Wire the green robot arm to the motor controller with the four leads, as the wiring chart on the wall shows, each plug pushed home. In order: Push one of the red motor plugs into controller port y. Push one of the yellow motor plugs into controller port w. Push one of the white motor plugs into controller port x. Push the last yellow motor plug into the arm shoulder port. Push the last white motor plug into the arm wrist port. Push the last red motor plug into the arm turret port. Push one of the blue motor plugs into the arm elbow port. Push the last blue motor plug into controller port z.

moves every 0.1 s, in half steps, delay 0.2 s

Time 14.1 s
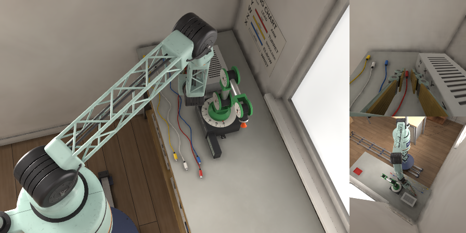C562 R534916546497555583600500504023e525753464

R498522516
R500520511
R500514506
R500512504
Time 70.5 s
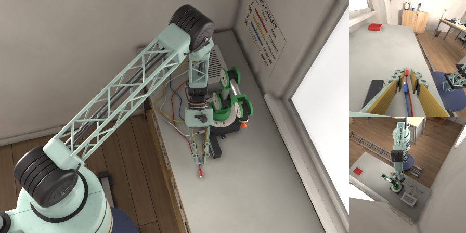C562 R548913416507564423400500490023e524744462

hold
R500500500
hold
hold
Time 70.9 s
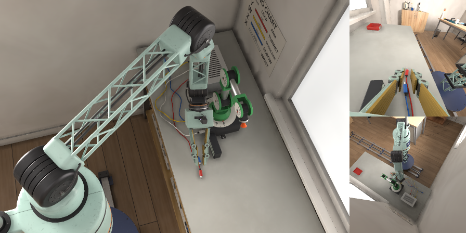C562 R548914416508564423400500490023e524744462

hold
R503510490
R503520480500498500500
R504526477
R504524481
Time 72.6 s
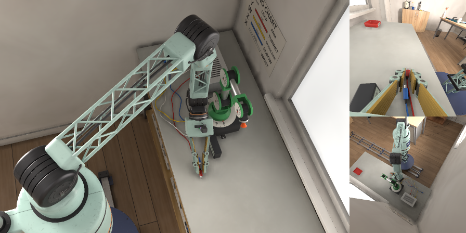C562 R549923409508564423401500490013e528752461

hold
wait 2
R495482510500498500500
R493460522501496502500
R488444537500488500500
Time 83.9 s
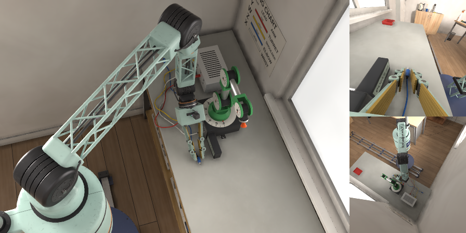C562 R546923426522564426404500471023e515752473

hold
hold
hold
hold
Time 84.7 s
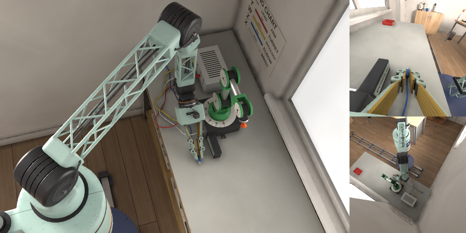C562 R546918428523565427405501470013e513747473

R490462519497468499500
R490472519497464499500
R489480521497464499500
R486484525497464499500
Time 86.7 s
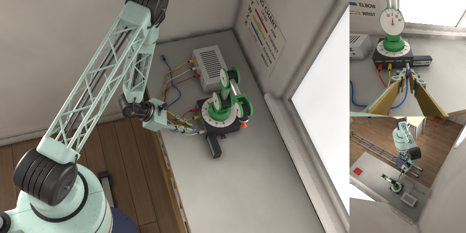C562 R532907456576565507510499401013e488743488

R507528519502478499500
R517534511502486499500
R524526506
R526512505
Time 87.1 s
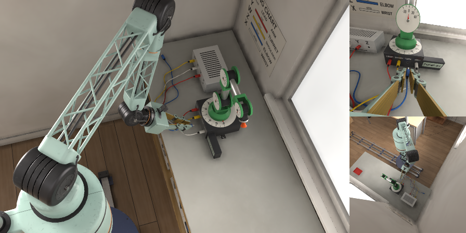C562 R532913460574564520526499404013e494751487

R515504501
R506500500501498502500
hold
R502500499
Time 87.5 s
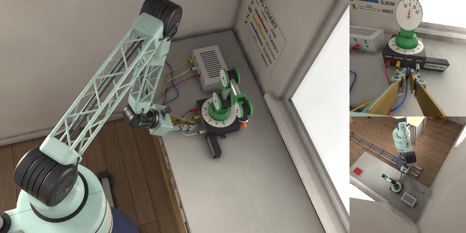C562 R536915461574564521528500404013e499752484

hold
hold
R508498503
R516498507499498498500
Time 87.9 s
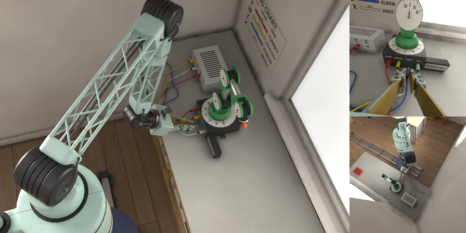C562 R536915461573564521528500404013e499752484

R518498508
R518498508
R515498505
R512500504
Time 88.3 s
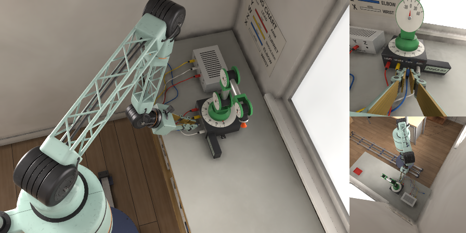C562 R540914463574564522529499404013e502751482

R512500504
R514500503
R514500503
R517500504
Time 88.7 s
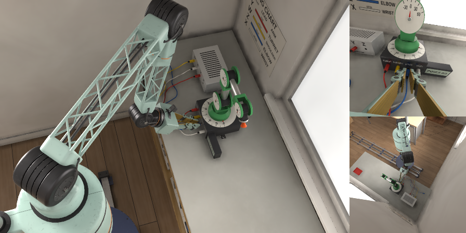C562 R542914463574564522529499404013e504750480

R517500506502500499500
R517500506
R515500505
hold
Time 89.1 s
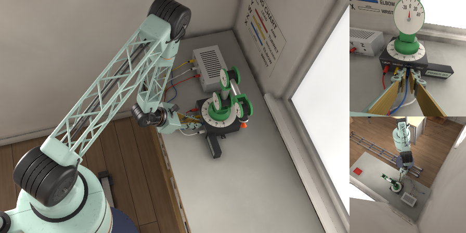C562 R544914464573565522529500404013e506748479

R508500503
R503500501
R500500500
R500500500
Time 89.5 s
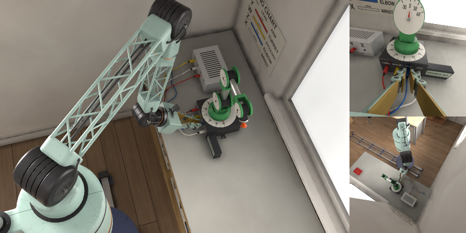C562 R544914464573565522529500404013e506749479

R500500500
hold
hold
R500500500500500500514
R500500500500500500510
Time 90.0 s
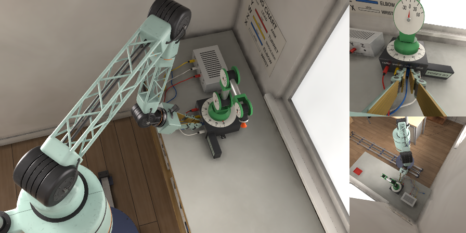C562 R544914464574564522529500404013e506750479

hold
hold
hold
hold
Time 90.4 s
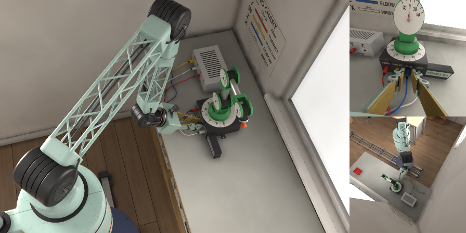C562 R544914464574564522529500404023e506750479

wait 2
R484482498
R468466502500498500500
R454460526500490500500
R451468556499480498500
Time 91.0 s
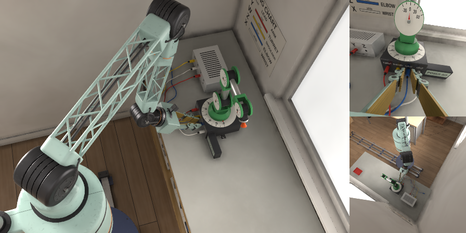C562 R539909465573564524531501405023e502746480

R457482570501472497500
R470494572504466499500
R481502572504460500500
R479502568504458500500
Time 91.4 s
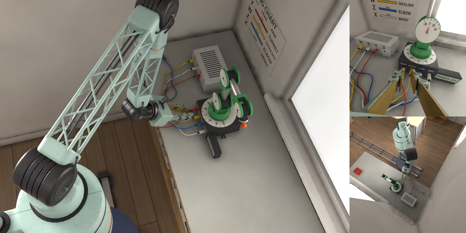C562 R531906478568563537547500412023e495742484

R479502566506458500500
R480504566506458500500
R480504566504458500500
R480502566505458502500
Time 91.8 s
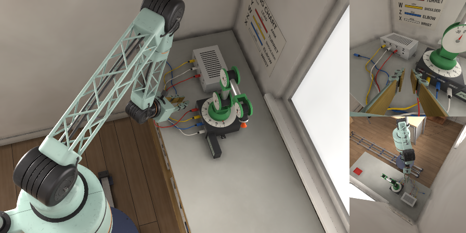C562 R527906493556561555570500429023e502744480

R482502565505456502500
R482502565505456502500
R482502565505456502500
R480502566505456502500
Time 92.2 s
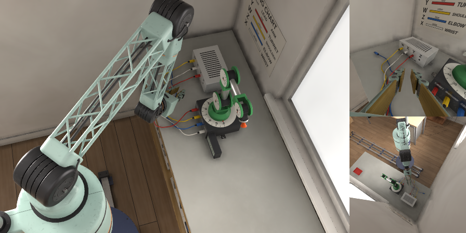C562 R522907508539560570587500452023e509743475

R482502565503456503500
R481500567503456503500
R483500567503458503500
R484500564503458503500
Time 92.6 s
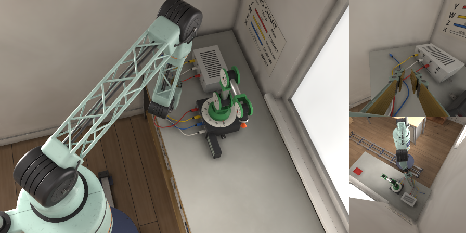C562 R518907523517558580598500479023e515741470

R482500565503458503500
R483500567503458503500
R481504572503460501500
R480508576503466501500
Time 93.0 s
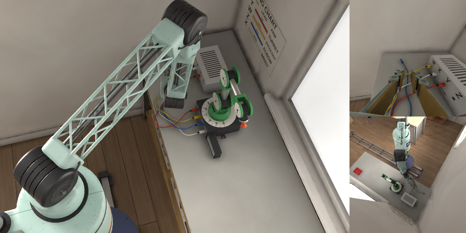C562 R513908538493557582600500509023e518742467

R482518569503476501500
R485526555502484499500
R490528536
R496524519
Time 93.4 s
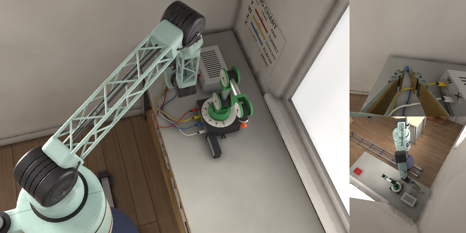C562 R509911553477556580596500528023e516748471

R500516506
hold
R500502500500500500500
hold
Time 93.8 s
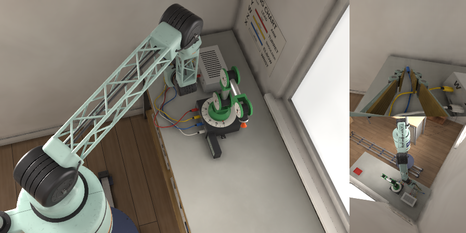C562 R508915556476555580596500529023e515752472

hold
hold
R500500506500494500500
R501500513500488500500
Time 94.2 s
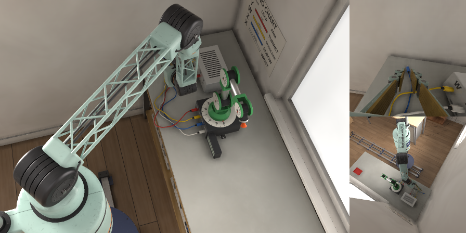C562 R508915556476555580596500529023e515752472

R502500516500480500500
R500500517500476500500
R502502516500480500500
R501502513500484500500
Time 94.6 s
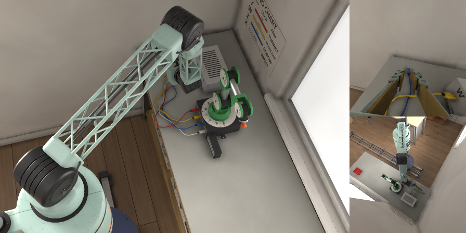C562 R508915559466555576591500541023e517754471

R500500511500490500500
R502500510
R499500509
R500500504
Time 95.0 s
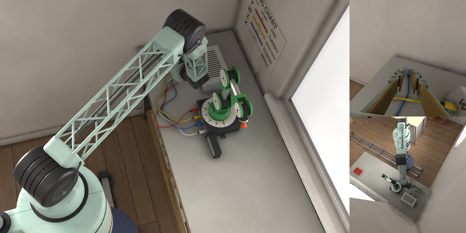C562 R509915562459556573587500549023e518757471

hold
hold
hold
R496506512
R492514523
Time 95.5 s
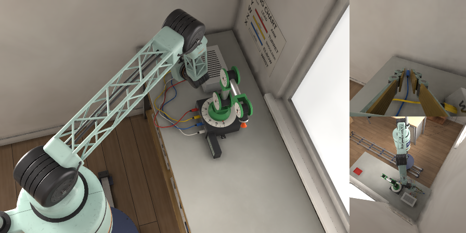C562 R509915562460555573587500549023e518757471

R490522525
R493522520
R495520515
R495518510
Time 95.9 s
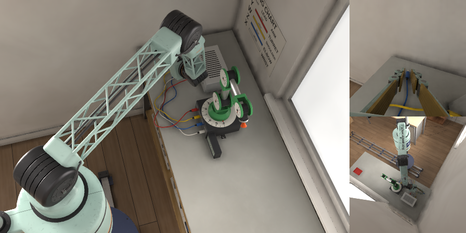C562 R507919567459556572587500549023e516762474

R496514506
R497510503
R499506503
hold
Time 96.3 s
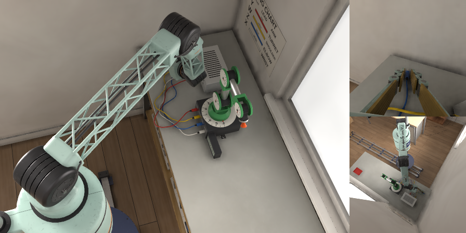C562 R506922569459555573587500549023e515765475

hold
R500498500500500500477
hold
hold
hold
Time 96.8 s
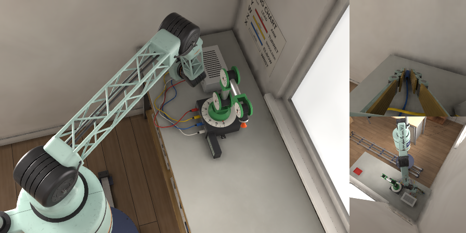C562 R506923569460555573587500549013e515765475

hold
hold
R503480492
R509460484500504500500
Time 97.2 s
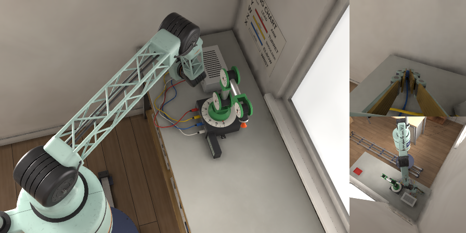C562 R506922569460555573587500549013e515765475

R514446475500514500500
R514448471500522500500
R516458468499530503500
R516472468499534503500
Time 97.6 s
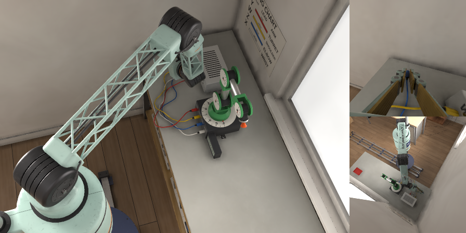C562 R509912564468555577592499539013e515752473

R516484470500536500500
R516490468500536500500
R516494468500536500500
R517500467499538498500
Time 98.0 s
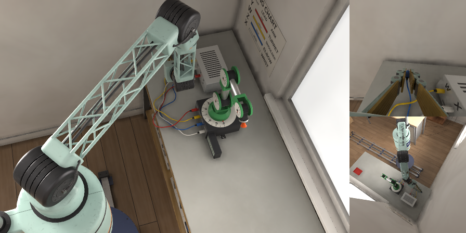C562 R512907557489555583599501513013e511744473

R518502469499540498500
R517502467499540498500
R517502467499540498500
R517504467499540498500
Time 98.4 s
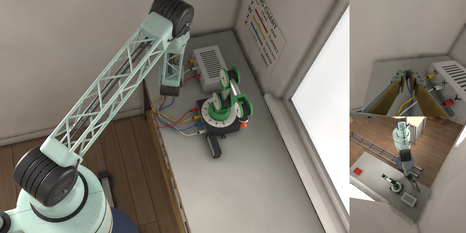C562 R516907550511555583599501486013e505742477

R518504469499540496500
R518502469499540496500
R517502467499542496500
R516502468499542496500
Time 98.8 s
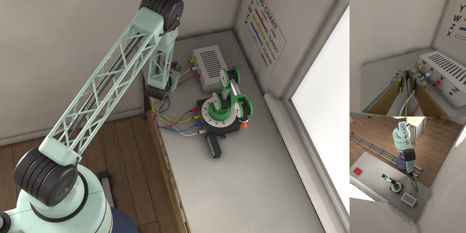C562 R520907542533555577592501460013e496742483

R516502470499542496500
R518502469497542499500
R518502469497542497500
R518502469497542497500
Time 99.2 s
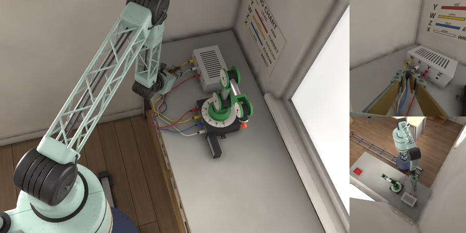C562 R524907535552555565577502436013e485742490

R515502473499542496500
R516502470499542496500
R518502469497542499500
R520504469497542499500
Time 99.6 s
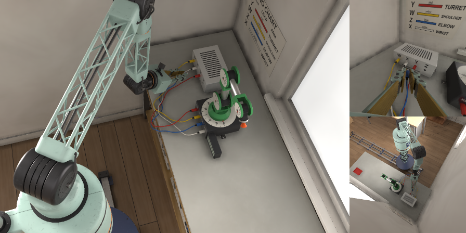C562 R529907527570555545553501415013e473743495

R523510465497538499500
R524518467497530499500
R525530482497520499500
R525540497499512498500
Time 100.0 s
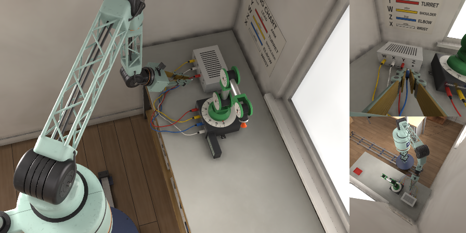C562 R533909521578556528533500406013e467744497

R526530505
R522514507500502500500
R514502503
hold
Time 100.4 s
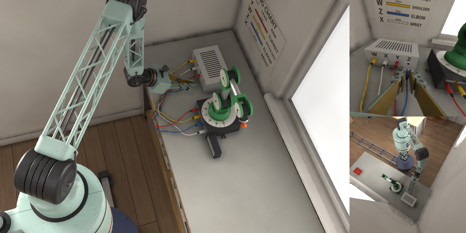C562 R539915521581555523527499404013e469751498

hold
hold
R501500502
hold
hold
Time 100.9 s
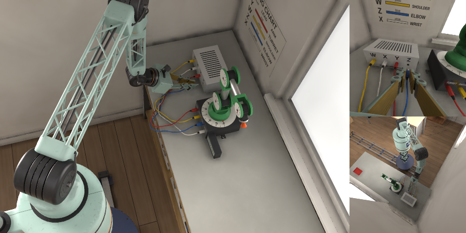C562 R539915521580555523528500404013e470750498

R510498503
R518498508
R523498508
R519498505
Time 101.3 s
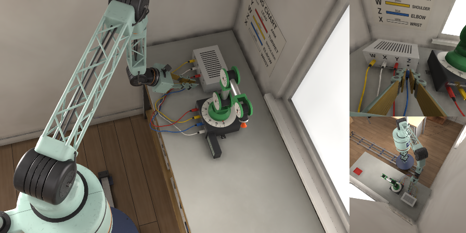C562 R541915522580555523527500404013e472750497

R516500502
R514500503
R512500504
R512500504
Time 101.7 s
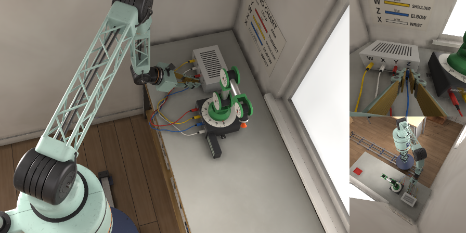C562 R545915523580555523527500404013e474750496

R513500506
R516500507
R517500506
R517500506502498499500
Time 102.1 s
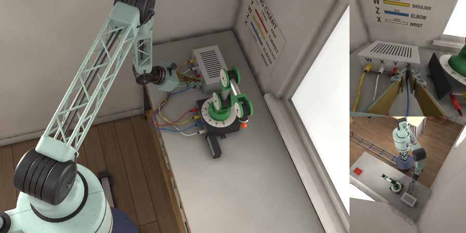C562 R547915524580556522527499404013e476750495

R515500505
hold
R505500502
R501500502
